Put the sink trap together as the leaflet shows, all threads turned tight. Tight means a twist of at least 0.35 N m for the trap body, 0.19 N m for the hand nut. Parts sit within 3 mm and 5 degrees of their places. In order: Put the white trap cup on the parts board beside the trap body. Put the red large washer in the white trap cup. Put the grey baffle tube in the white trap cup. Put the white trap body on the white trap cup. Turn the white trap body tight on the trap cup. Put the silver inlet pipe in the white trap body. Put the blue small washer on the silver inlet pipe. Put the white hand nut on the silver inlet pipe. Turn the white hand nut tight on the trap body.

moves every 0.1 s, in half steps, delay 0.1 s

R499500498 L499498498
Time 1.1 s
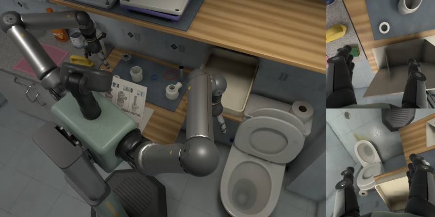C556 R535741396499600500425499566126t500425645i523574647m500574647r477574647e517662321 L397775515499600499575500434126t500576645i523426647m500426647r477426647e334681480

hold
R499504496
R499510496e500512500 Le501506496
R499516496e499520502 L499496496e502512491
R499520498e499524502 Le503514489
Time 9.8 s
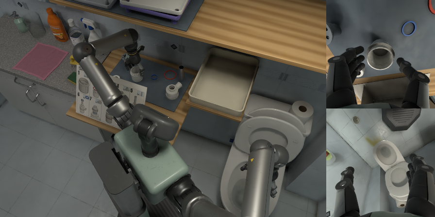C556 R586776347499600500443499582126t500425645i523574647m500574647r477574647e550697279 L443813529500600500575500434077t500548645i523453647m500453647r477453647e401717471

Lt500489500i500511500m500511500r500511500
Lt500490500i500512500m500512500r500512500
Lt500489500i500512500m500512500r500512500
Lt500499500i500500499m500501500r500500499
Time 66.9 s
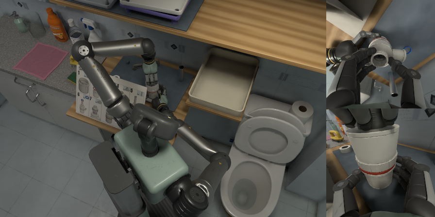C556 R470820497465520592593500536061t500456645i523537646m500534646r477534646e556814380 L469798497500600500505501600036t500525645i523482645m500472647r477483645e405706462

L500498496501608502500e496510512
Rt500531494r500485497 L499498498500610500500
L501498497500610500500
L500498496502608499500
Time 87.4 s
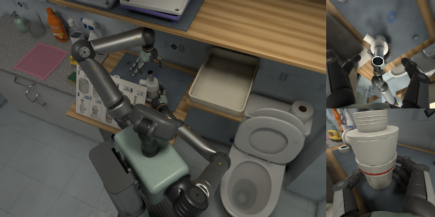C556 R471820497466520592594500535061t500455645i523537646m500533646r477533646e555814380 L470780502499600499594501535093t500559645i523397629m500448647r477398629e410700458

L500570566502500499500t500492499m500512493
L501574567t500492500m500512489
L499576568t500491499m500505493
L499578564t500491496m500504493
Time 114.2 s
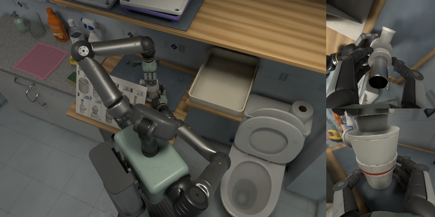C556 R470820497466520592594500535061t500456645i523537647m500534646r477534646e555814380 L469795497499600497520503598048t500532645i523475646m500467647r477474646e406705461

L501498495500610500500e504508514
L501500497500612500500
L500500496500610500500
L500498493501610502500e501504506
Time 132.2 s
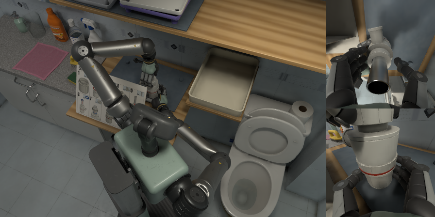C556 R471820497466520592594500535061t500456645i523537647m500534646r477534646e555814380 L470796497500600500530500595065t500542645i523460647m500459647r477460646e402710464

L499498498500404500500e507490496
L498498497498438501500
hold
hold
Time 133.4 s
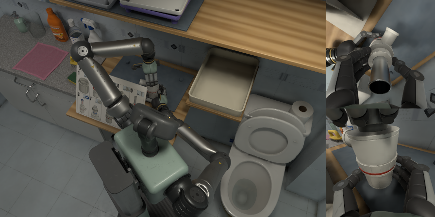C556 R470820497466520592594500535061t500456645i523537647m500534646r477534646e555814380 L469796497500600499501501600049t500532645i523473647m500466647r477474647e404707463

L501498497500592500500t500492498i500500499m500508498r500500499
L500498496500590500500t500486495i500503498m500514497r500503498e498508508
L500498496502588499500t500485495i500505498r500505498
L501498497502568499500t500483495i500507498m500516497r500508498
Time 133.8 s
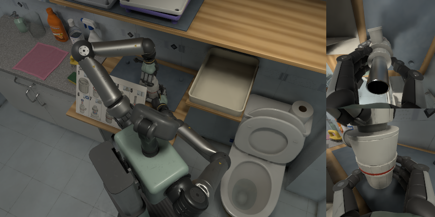C556 R470820497466520592594499535061t500456645i523537647m500534646r477534646e555814380 L470797497500600500563500577048t500531644i523473646m500465647r477474646e404707462

L500498496501548502500r500507499
L501498495500540500500i500506499
L501498497500538500500m500516497
L499498498502536499500
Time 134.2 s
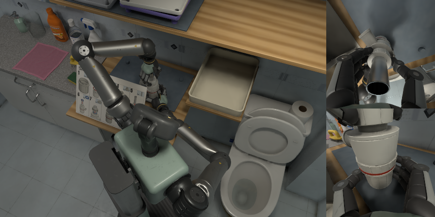C556 R470820497466520592594499535061t500456645i523537647m500534646r477534646e555814380 L470797497499600500585501552047t500531644i523474646m500466647r477475646e405706462

L501496497502536499500
L500496496500538500500
L500498496500538500500e497510511
L500498496502536499500e491522520
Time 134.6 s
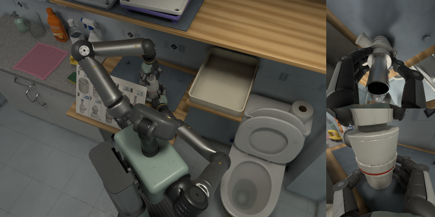C556 R471820497467520592594499534061t500455645i523537647m500534646r477534646e555814380 L470797497499600500596501527047t500531644i523474646m500466647r477475646e405706462

L499498498502534499500
L499498498500528500500
L500496496500520500500
R501498497500500500500 L501498497502494499500
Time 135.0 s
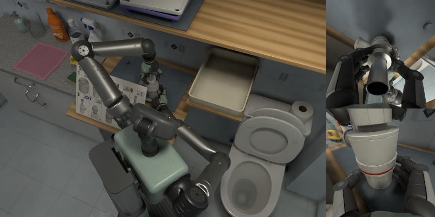C556 R471820497467520592594499534061t500455645i523537647m500534646r477534646e555814380 L470797497499600500600501508047t500531644i523474646m500466647r477475646e404707463

L499498498
Rt500531495i500482496m500484497
L500498496500500500500
hold
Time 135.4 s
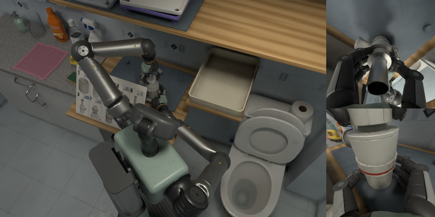C556 R471820497467521592594499534061t500455645i523537646m500534646r477534646e555814380 L470797497500600500599500513047t500531644i523475646m500466647r477475646e404707463

Rt500519498i500489498m500491498r500491498 Lt500490498i500502500m500510499r500504499
Rt500503500i500498500m500498500r500498500 L499498498t500498500i500501500m500502500r500501500
Rt500499500i500501500m500501500r500501500 Lt500501500i500499500m500499500r500499500
hold
Rt500499500i500501500m500501500r500501500 Lt500500499i500498500m500499500r500499500
Ri500501500m500501500r500501500 Lt500501500m500499500r500498500
Rt500497500i500504500m500504500r500504500 L500488496500502500500t500503500i500495500m500496500r500495500
R498498497501500502500t500493500i500510500m500511500r500511500 L500466496t500508500i500487500m500493500r500489500
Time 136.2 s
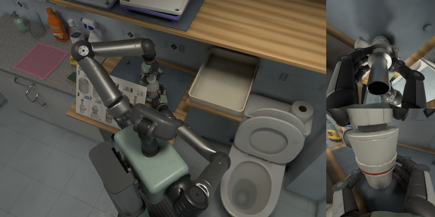C556 R471820497467520592594499534066t500452645i523539647m500536646r477535646e555814380 L470797497500600500599500513052t500533645i523473646m500464647r477473646e404707463

R501496490t500489500i500512500m500515500r500515500 L501442497t500513500i500485500m500490500r500486500
R507492477t500488500i500513500m500516500r500516500 L500422496t500515500i500487501m500491500r500487501
R511488465i500510500m500512500r500512500 L496420498t500508500r500491500
R517486455t500496500i500506500e529500478 L493432504t500503500m500499499
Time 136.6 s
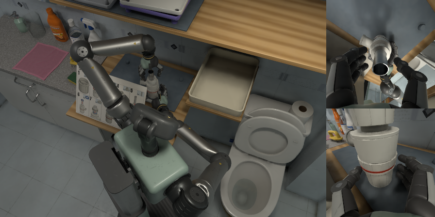C556 R472819494467520592594500534091t500442645i523552647m500551647r477551647e558815377 L470784497500600500599500512073t500545645i523458646m500454647r477459647e405701455

R518484449t500500499e534498475 L484454519t500499500m500501500
R517482447t500502500e533500473 L468472540m500502500
R517482447e532502471 L454486559m500502500
R517480447e531500470 L447494567
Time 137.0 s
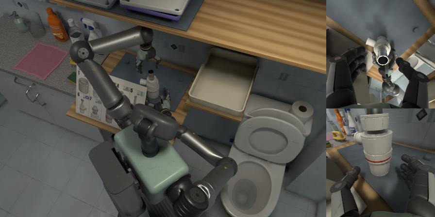C556 R475816483467520592594500534096t500442645i523556647m500556647r477555647e565815371 L465775503500600500599500512074t500546645i523456647m500455647r477456646e408698453

R517478447498500501500e531498470 L450496563
R519476446e529496471 L457496552503500501500
R518478452e526496473 L470498535
R513480459e520496479 L486498516
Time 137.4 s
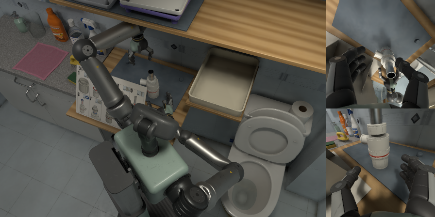C556 R479812472467521592594500534096t500442645i523556647m500556647r477555647e571814364 L455775517500600500599500512073t500546645i523456647m500456647r477456646e410697455

R508486471e513498487
R503494486
hold
R499498498
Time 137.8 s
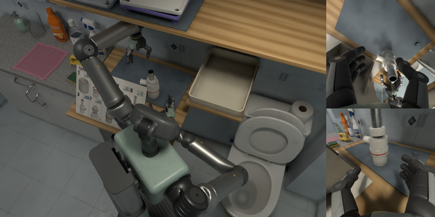C556 R481810468467520592594500534096t500442645i523556647m500556647r477555647e573814363 L454775518500600500599500512073t500546645i523456647m500456647r477456646e411698455

hold
hold
hold
hold
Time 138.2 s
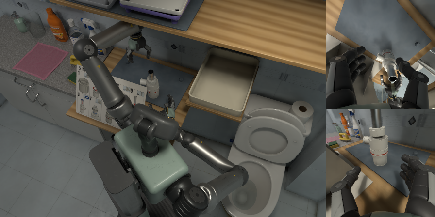C556 R481810468467520592594500534096t500442645i523556647m500556647r477555647e573814363 L454775518500600500599500512073t500546645i523456647m500456647r477456646e411698455

hold
hold
hold
hold
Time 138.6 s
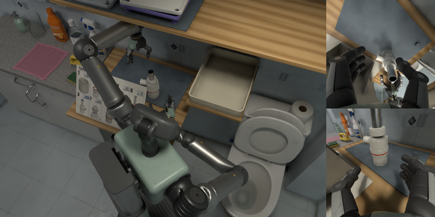C556 R481810468467520592594500534096t500442645i523556647m500556647r477555647e573814363 L454775518500600500599500512073t500546645i523456647m500456647r477456646e411698455

done
